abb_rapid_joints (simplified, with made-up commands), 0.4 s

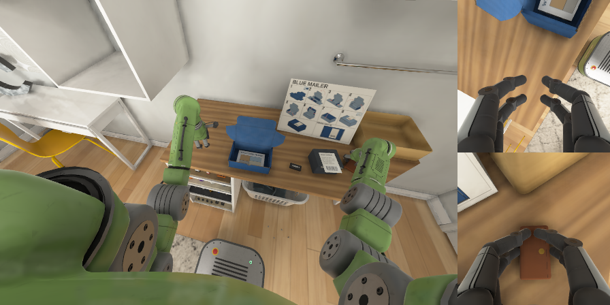R joints 27 33 37 18 12 -67 118, 690 -556 24, 41 -28 -87, -57 -82 0, 3, tips 18 -11 145, 18 8 144, -18 35 146, -18 -32 146. L joints 9 -17 87 47 50 -128 59, 548 225 153, 24 0 -97, -91 -35 -23, 24, tips 18 20 147, 18 -20 146, -18 -20 146, -18 20 146. Torso joints 702. Base. Camera 104 -31 724, 57 17 -81, 24 -97 -3
T_ROB_R: MoveAbsJ [26.6,32.8,36.7,18.0,12.0,-66.9,117.8], v10, fine, tool0;
T_ROB_R: g_MoveTo 3.3;
T_ROB_R: Set_thumb [18.5,-11.4,144.6];
T_ROB_R: Set_index [18.4,7.9,143.6];
T_ROB_R: Set_middle [-18.4,34.6,146.0];
T_ROB_R: Set_ring [-18.4,-31.8,146.1];
T_ROB_L: MoveAbsJ [9.2,-17.2,86.8,46.7,50.1,-128.4,58.8], v10, fine, tool0;
T_ROB_L: g_MoveTo 23.9;
T_ROB_L: Set_thumb [18.1,20.2,146.7];
T_ROB_L: Set_index [18.4,-19.7,146.5];
T_ROB_L: Set_middle [-18.4,-19.6,146.5];
T_ROB_L: Set_ring [-18.4,19.7,146.4];
Set_torso [702.3];
Set_base [0.0,0.0,0.0];

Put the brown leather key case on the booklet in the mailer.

T_ROB_R: MoveAbsJ [26.6,33.0,36.4,18.0,11.7,-66.4,117.7], v20, fine, tool0;
T_ROB_R: g_MoveTo 0.0;
T_ROB_R: Set_thumb [18.5,-3.5,141.2];
T_ROB_R: Set_index [18.4,-2.5,138.1];
T_ROB_R: Set_middle [-18.4,13.8,142.1];
T_ROB_R: Set_ring [-18.4,-12.0,141.2];
T_ROB_L: MoveAbsJ [9.2,-17.1,86.7,46.6,50.1,-128.4,58.8], v10, fine, tool0;
T_ROB_L: g_MoveTo 24.0;
T_ROB_L: Set_thumb [18.1,20.1,146.7];
T_ROB_L: Set_index [18.4,-19.7,146.9];
T_ROB_L: Set_middle [-18.4,-20.0,146.5];
T_ROB_L: Set_ring [-18.4,20.0,146.5];
Set_base [0.1,0.0,0.0];
